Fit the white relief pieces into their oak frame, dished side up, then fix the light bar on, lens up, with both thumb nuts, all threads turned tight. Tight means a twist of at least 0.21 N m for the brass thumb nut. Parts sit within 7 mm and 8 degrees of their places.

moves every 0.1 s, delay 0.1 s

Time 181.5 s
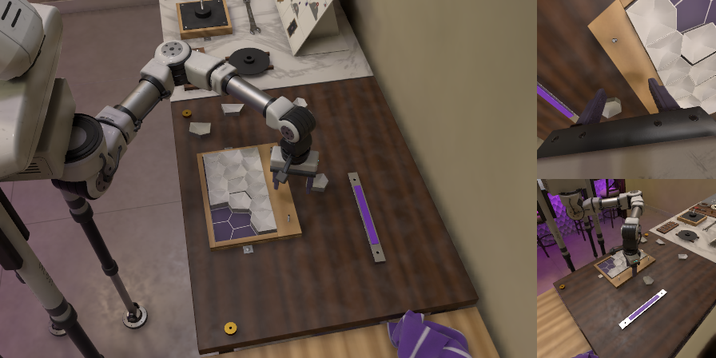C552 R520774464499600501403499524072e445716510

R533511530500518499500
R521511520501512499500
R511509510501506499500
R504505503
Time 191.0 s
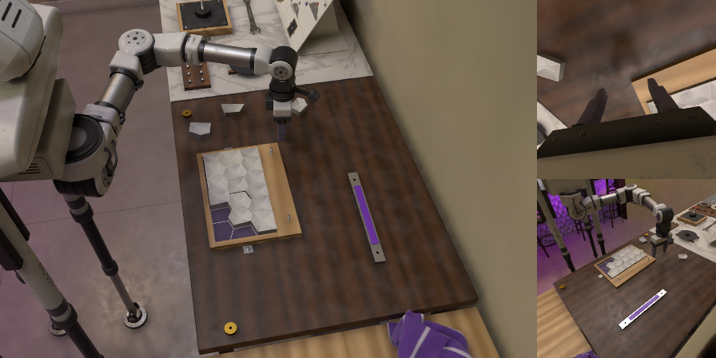C552 R511773518500600500488500401070e423715518

R527505564501533499500
R524508556502530499500
R519510546502525499500
R513510530502516499500
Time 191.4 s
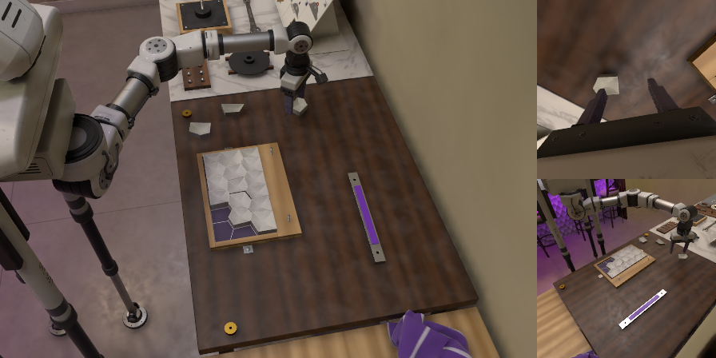C552 R521775542500600500446500416070e437718514

R507509515501508500500
R504506505501503500500
hold
hold
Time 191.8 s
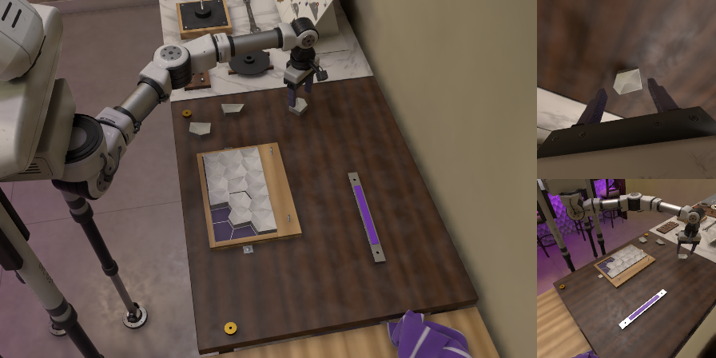C552 R523779549500600501437501422070e441720512

hold
hold
R500504500
R499508500
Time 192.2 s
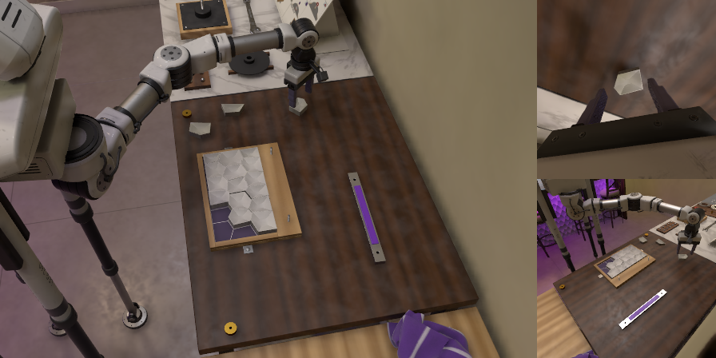C552 R523779549500600501437501422070e440720512

R499512500
R500513500
R500512499
R500508499
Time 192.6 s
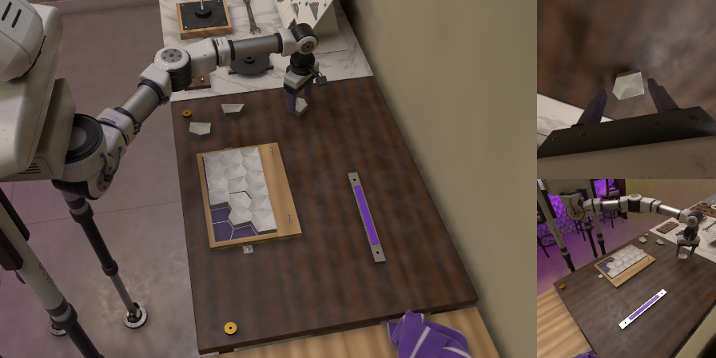C552 R523784548500600501437501422070e440722512

R500504500
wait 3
R500500500500500500460
R500500500500500500460
R500500500500500500460
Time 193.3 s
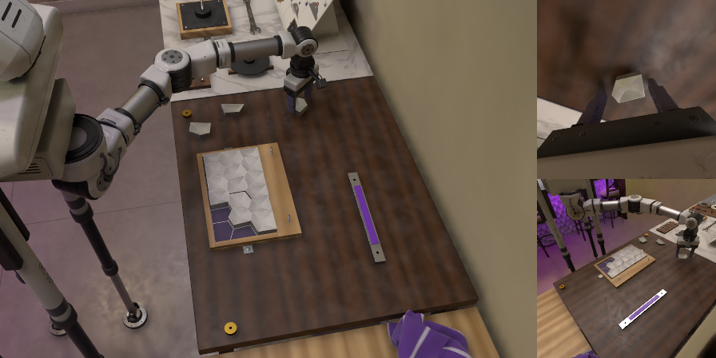C552 R523785548500600501437501422070e440723512

hold
R500500500500500500460
R500500500500500500490
R500496500500500500490
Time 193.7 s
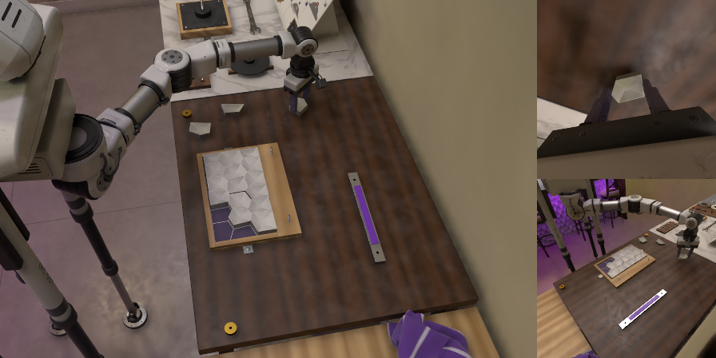C552 R523785549500600501437501422053e440723512

R500489500500500500490
R499480498
R497472494500501500500
R491471484500504500500
